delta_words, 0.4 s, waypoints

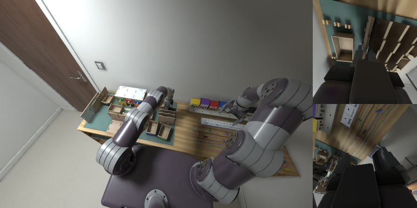R 460 600 329, -1 100 -1, 53 0 -85, 94. L 100 821 557, -1 100 0, -20 0 -98, 18. Base. Camera 965, 0 81 59, 100 0 0

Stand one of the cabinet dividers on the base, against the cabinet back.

R right 0 L down 4 tipaway 0 close 18 B500500500
